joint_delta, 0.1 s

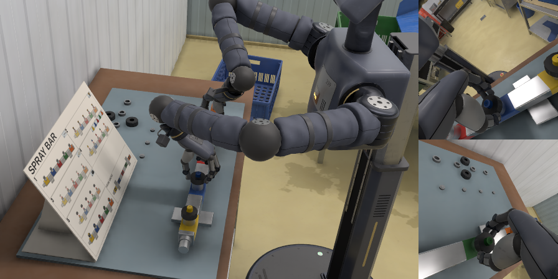R joints 107 24 -113 126 80 -103 159, 413 -135 102, 0 0 -100, 51 -86 0, 34, tips 15 23 124, 24 72 125, 6 72 125, -10 43 56, -22 42 51. L joints 96 22 -105 76 122 -108 -141, 487 141 103, 0 -1 -100, 97 -25 0, 34, tips 17 -19 124, 24 -68 125, 6 -69 125, -10 -43 56, -22 -42 51. Torso joints 690. Camera 666 1330 1063, -14 -81 -57, -99 13 5

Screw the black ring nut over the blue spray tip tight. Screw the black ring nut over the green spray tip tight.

R534457466437615520610485t504521495i499489498m500491497r500500500l501499501 L520470471518455476385485t499478495i499510498m500511496r500500500l501500500
